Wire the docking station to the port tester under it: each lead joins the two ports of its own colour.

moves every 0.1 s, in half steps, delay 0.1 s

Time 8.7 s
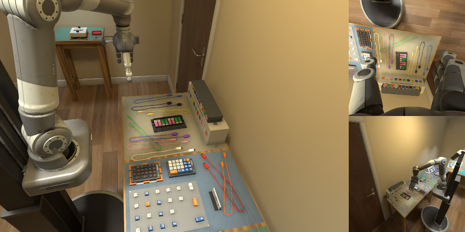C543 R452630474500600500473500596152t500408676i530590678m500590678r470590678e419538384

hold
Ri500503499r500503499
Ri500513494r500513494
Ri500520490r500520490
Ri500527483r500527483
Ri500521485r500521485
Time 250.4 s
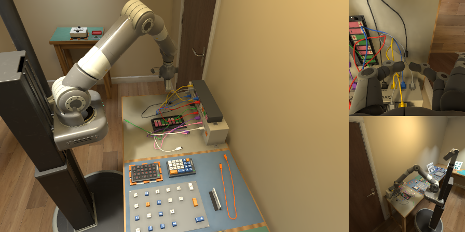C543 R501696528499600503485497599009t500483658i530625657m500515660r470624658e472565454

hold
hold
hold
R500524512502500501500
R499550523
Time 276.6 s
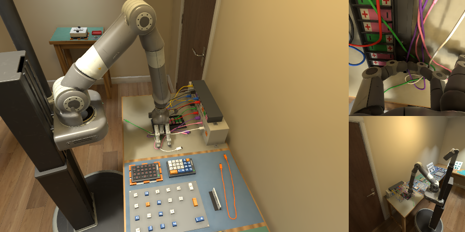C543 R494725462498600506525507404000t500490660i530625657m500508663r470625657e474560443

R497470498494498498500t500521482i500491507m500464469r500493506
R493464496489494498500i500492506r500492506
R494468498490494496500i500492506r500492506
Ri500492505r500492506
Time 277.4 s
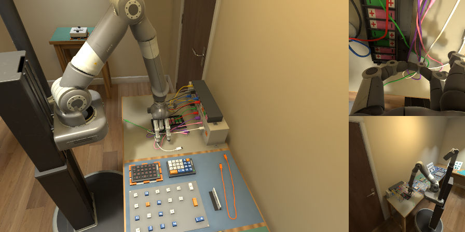C543 R493717461500600500529500404000t500490659i530606671m500507662r470606671e463554448

Ri500493504
Rr500496502
Rr500495502
R491496499500498500500
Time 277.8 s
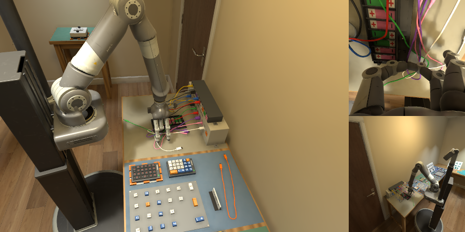C543 R493717461500600500529500404000t500490659i530598675m500507662r470599675e463554448

R476484497500496500500i500499500
R464474496500494500500
R457468497500490500500i500498500
R458462499500482500500i500498501
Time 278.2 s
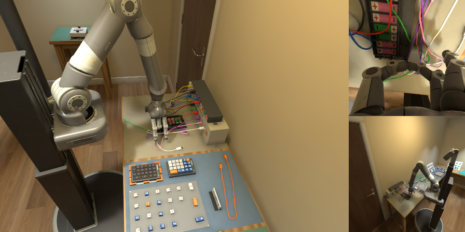C543 R488714460500600500531500405000t500490659i530597676m500507662r470594676e459551447

R461454499500474500500
R464446501500468500500
R470440502499462502500
R478438505499456502500
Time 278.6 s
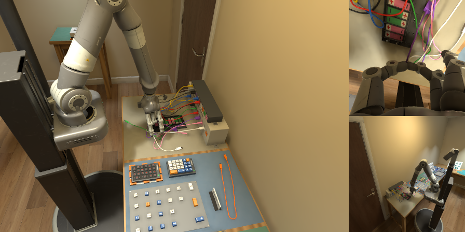C543 R479703460501600500549500413000t500490659i530595676m500507662r470594676e448542442

R489436510499452502500
R498436511499450502500
R506436513499448502500
R508438514499448502500
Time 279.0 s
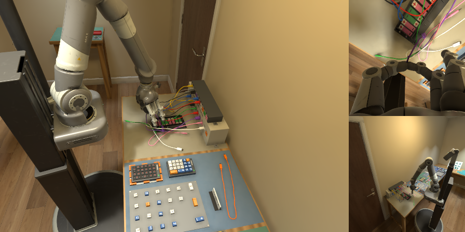C543 R476689462500600500577500436000t500490659i530595677m500507662r470594676e436535432

R508438514500450500500
R507442511500456500500
R507452511499462502500
R505470508499474502500
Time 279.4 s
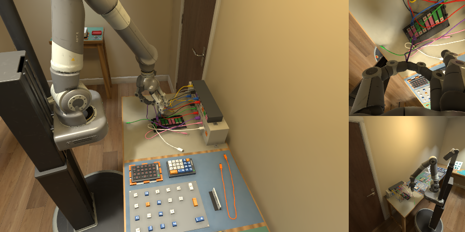C543 R478675465501600500595499469000t500490659i530595677m500507662r470594676e428531424

R502488504
hold
hold
hold
